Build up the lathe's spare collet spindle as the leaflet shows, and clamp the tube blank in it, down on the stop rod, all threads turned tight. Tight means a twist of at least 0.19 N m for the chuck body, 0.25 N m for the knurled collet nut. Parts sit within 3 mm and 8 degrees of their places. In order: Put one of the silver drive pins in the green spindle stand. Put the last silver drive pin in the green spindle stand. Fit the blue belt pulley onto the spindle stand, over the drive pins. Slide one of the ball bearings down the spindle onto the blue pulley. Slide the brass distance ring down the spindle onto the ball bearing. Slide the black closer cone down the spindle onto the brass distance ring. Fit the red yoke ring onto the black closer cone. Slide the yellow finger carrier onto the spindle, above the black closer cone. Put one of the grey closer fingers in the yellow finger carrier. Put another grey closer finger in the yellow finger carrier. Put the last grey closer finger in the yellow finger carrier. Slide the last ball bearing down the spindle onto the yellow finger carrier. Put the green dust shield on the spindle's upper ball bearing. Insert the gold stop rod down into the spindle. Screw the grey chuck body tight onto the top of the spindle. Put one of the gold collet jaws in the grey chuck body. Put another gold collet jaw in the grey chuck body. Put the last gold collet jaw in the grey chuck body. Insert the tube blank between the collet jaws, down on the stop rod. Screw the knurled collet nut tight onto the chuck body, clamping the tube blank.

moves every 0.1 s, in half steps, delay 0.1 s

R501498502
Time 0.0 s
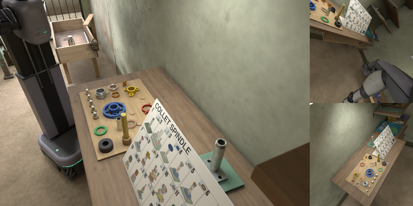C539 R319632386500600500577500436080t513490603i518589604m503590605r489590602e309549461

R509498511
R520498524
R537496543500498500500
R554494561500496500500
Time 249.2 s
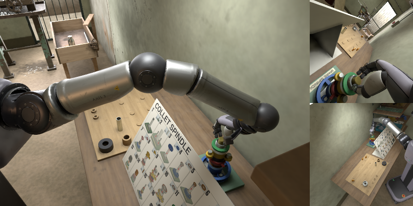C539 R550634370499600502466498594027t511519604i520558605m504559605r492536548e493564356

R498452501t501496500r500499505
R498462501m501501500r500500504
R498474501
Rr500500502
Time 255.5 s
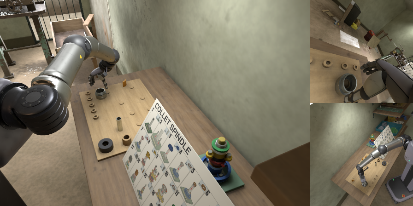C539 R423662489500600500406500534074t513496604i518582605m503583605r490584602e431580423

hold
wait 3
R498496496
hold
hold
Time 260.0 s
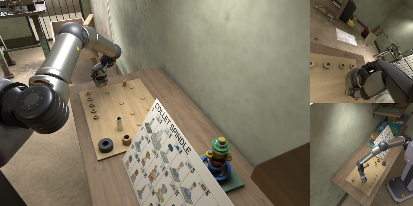C539 R429651486500600500410500545050t513509605i518572606m503571605r490566602e432569421

R580402438500548500500
R586414433500548500500
R590424431498550501500e511420442
R592434431498550501500e508432444
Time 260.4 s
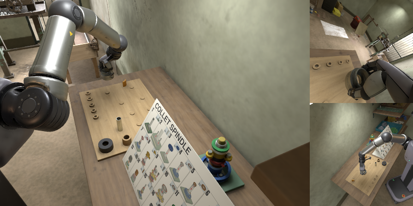C539 R442636476500600501425500567050t513509605i518572606m503571605r490566602e433550412

R594442430498550501500e509442448
R595448429499548498500e512448449
R595454427499548498500e514454452
R588462432499544498500e514464457
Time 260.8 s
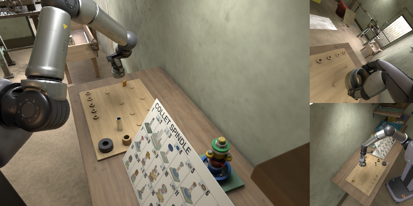C539 R457627465500600500447500585050t513509605i518572606m503571605r490566602e435539403

R578470439500538500500e513472466
R560478453500530500500
R542484466500522500500
R524490480499514498500
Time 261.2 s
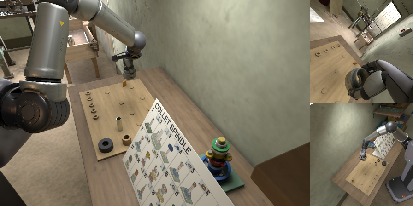C539 R470623456499600500465500594050t513509605i518572606m503571605r490566602e438534396

R509492490
hold
hold
hold
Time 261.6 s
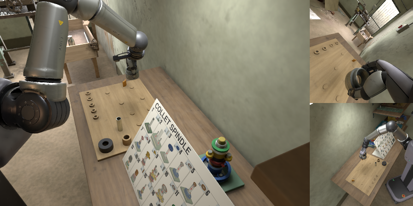C539 R472622454500600500470500595050t513509605i518572606m503571605r490566602e438533395

B502500497
B506502489
B513504476
B520506464
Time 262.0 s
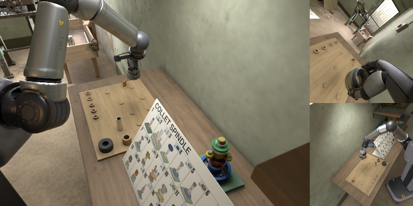C539 R475622454500600500472500596050t513509605i518572606m503571605r490566602e438533395

B526508452
B532509442
B537510434
B540510427
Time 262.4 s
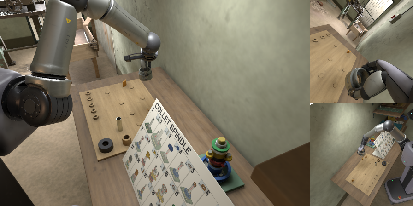C539 R489622452500600500486500599050t513509605i518572606m503571605r490566602e444533399

B542511423
B543511421
B543511421
B542510423
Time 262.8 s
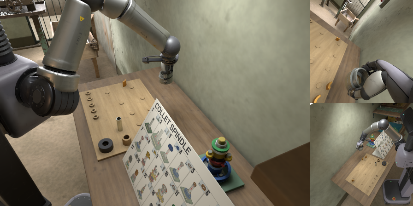C539 R511622444500600500509500600050t513509605i518572606m503571605r490566602e455533402

B540510428
B536510435
B531509443
B525507453
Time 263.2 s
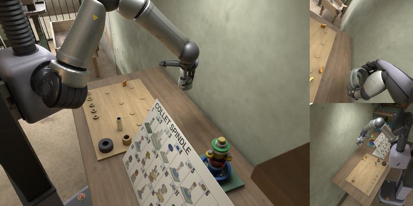C539 R529623433500600500529500596050t513509605i518572606m503571605r490566602e465533404

B519505464
B513504477
B506502490
hold
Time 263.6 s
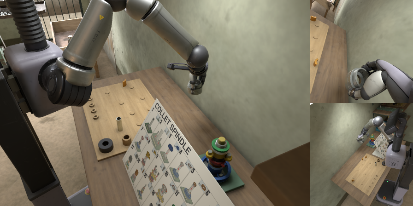C539 R536623427500600500538500593050t513509605i518572606m503571605r490566602e471533403

hold
hold
hold
hold
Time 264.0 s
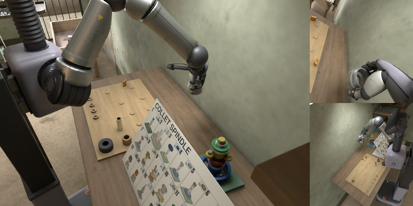C539 R535622427500600500538500593050t513509605i518572606m503571605r490566602e471533403

hold
hold
R498494490500506500500t499518498m502494500r499499500
R503492477500514500500
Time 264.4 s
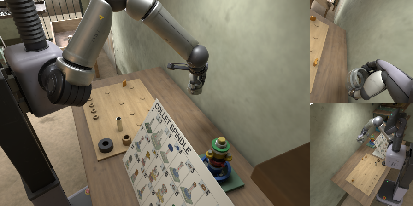C539 R536622427500600500538500593050t513509605i518572606m503571605r490566602e471533403

R509492457500524500500
R514490437500532500500
R519490415500540500500e500490476
R524490397500544500500t502517498i499489499m500493499r501499500e503492472
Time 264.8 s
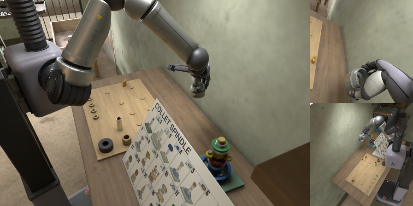C539 R538622419500600500550500587050t511509605i518572606m504571606r489566603e471532401

R527492385499548498500e507494471
R528494380499548498500e512496468
R529496378499548498500t502518498r500497499e516500467
R529498378500548500500e520504467
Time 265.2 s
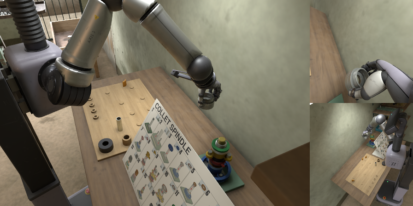C539 R543621401500600500571500571050t512509605i518571605m504571606r489566603e472531396

R530500377500548500500e524508465
R529504380500548500500r501500500e527510466
R526510392497544499500e528514470
R521516410497538499500e527514473
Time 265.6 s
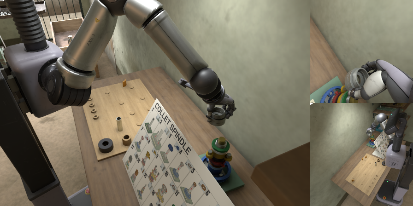C539 R548622381500600501587500550050t513509605i518571605m504571606r489565602e475532391

R513520435497528499500e525514478
R507522457500518500500e521514479
hold
R500506491
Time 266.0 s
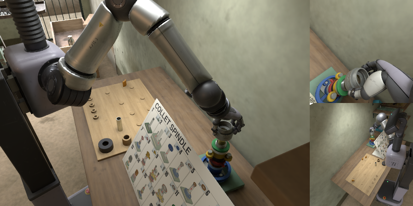C539 R551626371500600500593500536050t513509605i518571605m504571606r490565602e479534387

hold
hold
R496496502
Rt502518498r499499500
R496500502
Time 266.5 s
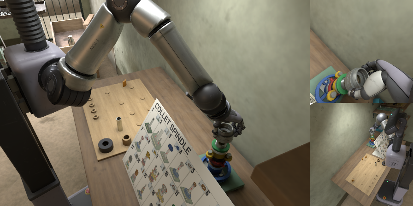C539 R551627370500600500594500535050t513509605i518571605m504571606r490565602e480535386

R495508502499500498500
R495512502
R495514502
R497514503
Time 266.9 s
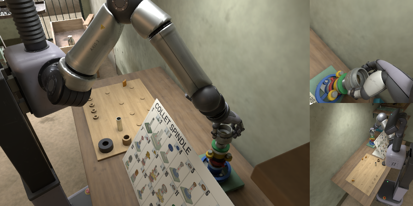C539 R551629370500600500594500535050t514508605i518571605m504571606r489564602e481535385

R496512502
R496508502
hold
hold
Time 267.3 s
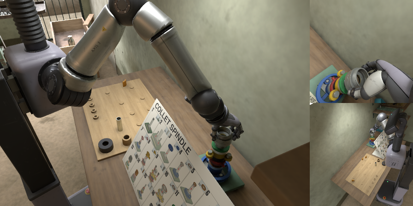C539 R551631370500600500594500535050t514508605i518571605m504571606r489564602e482536384

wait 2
R498496501
R498498501
R498502501
R496508502
R496512502
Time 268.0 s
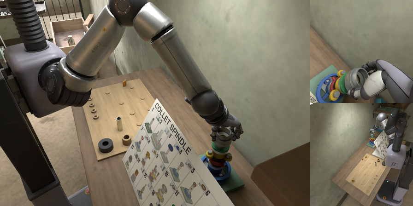C539 R551632370500600500594500535050t514508605i518571605m504571606r489564602e482536383

R496512502
hold
hold
hold
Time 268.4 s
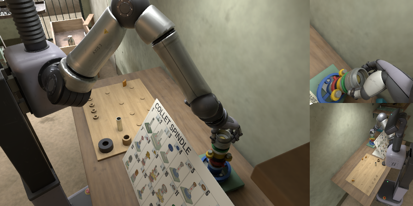C539 R551634370500600500594500535050t513509605i518571605m504571606r489564602e483537382

hold
R496496502500512500500
R496496502500528500500t500518498i500489499r501499500
R499496503500566500500e488496547
R499498503500600500500
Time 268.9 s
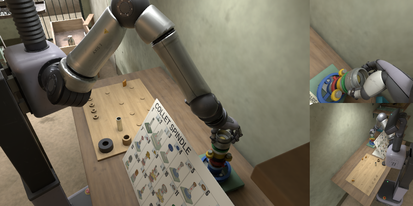C539 R551634370500600500596500530050t513509605i518571605m504571606r489565602e483536383

R496498502499626498500
R496498502499638498500e489498534
R498498501499644498500e500504511
R497496499500644500500t503518498
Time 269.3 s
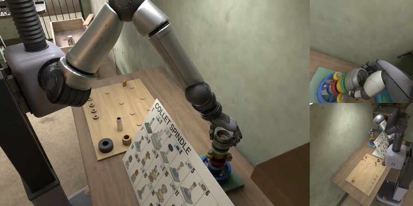C539 R551634370500600500595500469050t512508605i519571605m504571606r489565602e480536393

R496496500500644500500e532532512
R495498502501644502500
R495498504501644502500e559554480
R495498504501644502500t502519497i498491499m500495499r500501500e569564443
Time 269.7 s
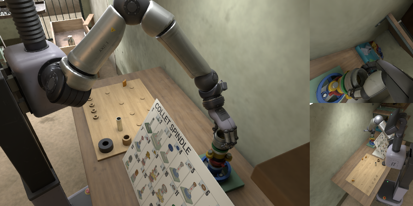C539 R551634370500600500544500410050t513508605i519570605m504570606r489564602e484539394

R495498502500644500500e574576416
R496498500498636501500r500499500e568584413
R495496498498600501500
R495496498t500516498i499488500m500493499r500497500
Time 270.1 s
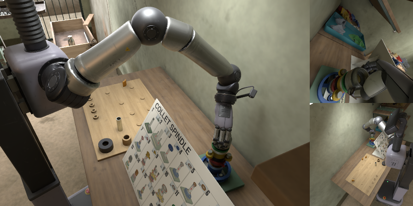C539 R551634370500600500467500406050t515510604i519573605m504571606r489565602e495550383

R495496498500522500500r500499500
hold
Rt499517498r500501500
hold
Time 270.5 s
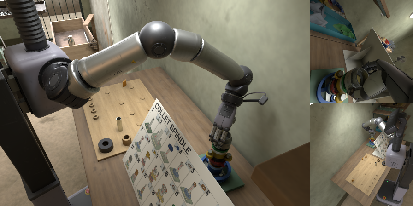C539 R551634370499600500445500417050t515509605i519572606m504571606r489564602e498555379

R496498500500498500500t499509500i499495500m500497500
R497498499500494500500t501500500i500501500m500501500r500499500
R497498499500482500500t500499500i500502500m500502500r500501500
R498498501500464500500t500498500i500503500m500503500r500503500
R500498500500436500500t499497500i500504500m500504500r500505500
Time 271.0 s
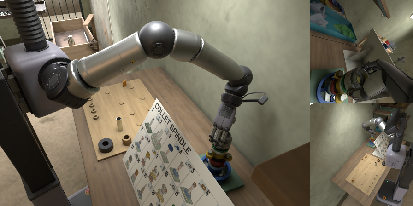C539 R551634370499600500447500415053t516507605i519573606m504571606r489564602e498555379

R498498501500404500500t499493500i500506500m500506500r500510500
R497498499500378500500t498494500i499503500r500511500
R496498502500364500500t498497500
R496498502500360500500m500500499e444436457
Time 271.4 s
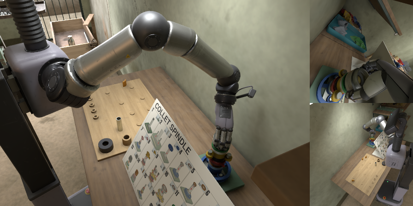C539 R551634370499600500489499401064t515501605i519578606m503577606r489574603e493548377

R497498503500358500500
R497498503500358500500
R495498504502358499500e451464445
R495498504502358499500
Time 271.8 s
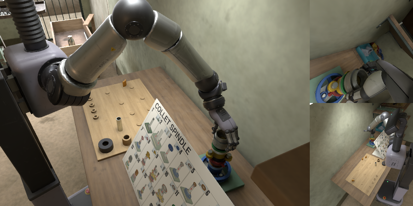C539 R551634370500600499564499423064t513501605i518578606m503577605r489578602e485538370

R495500502501358502500
R495500502500358500500
R496500502500358500500
R496498502500358500500e511520475
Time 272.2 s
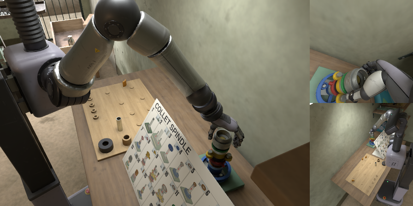C539 R551634370500600499600500492064t513501605i518578606m503577605r489578602e479535360

R496498502500358500500
R495500502500358500500e539544485
R496500500500358500500
R496500500501358502500
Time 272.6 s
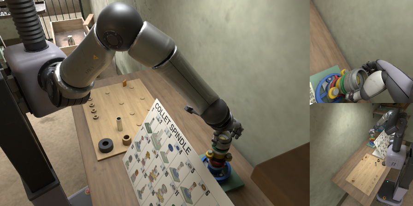C539 R551634370501600500575499566064t513501605i518578606m503577605r489578602e481540356

R496498500501358502500
R496498500499358503500
R495498498498360501500
R495498498498360501500
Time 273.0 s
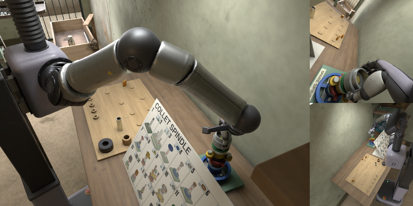C539 R551634370501600500504500600064t513501605i518578606m503577605r489578602e491551354

R497498497500360500500
R497498499501384502500
R496498502501426502500
hold
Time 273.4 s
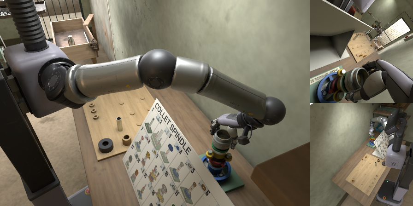C539 R551634370501600500434501575064t513501605i518578606m503577605r489578602e500565360

hold
R496498500
hold
Rt499503500i500497500m500496500r500496500
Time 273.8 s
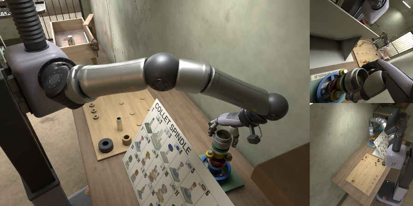C539 R551634370500600501423500564064t513501605i518578606m503577605r489578602e501567362

R498498501500502500500t499504500i500496500m500495500
R498498501500504500500i500496500m500495500r500495500
R498498501500512500500t500504500i500496500m500495500r500495500
R496498502500526500500t500504500i500496500m500495500r500495500
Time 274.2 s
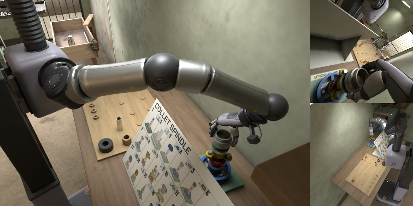C539 R551634370500600501424500565057t512504605i518574606m504572605r489573602e501567362

R496498502500562500500t500504500i500496500m500495500r500495500e479464472
R498498501500598500500t501500500i500501500m500501500r500495500
R497498499500624500500t501506500i500498500m500499500r500497500
R496498500500636500500t502513500i500495500m500497500
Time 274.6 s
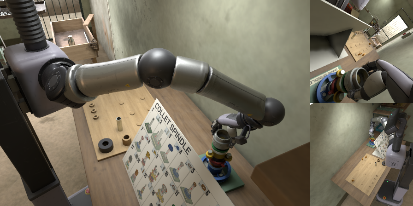C539 R551634370501600500452500587053t512505605i518573606m504571605r489567602e499563358

R496498502502638499500t502518498i499490499m500494499e435416468
R496498502502640499500
R496498502500640500500t503518498i499491499m500493499r500498500
R496496502500640500500
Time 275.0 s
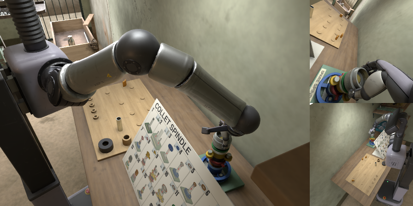C539 R551635370501600500526499596049t511508604i518570605m503569605r489567602e489550352

R496496502500640500500
R496496502500640500500
R497496503500640500500
R497496503500640500500e488470547
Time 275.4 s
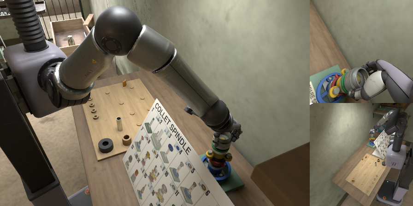C539 R551635370500600500587500549049t511508604i517570605m503569605r489565602e480539354

R497496503498638501500
R497496503498636501500
R500496504497634499500
R501496506497636499500
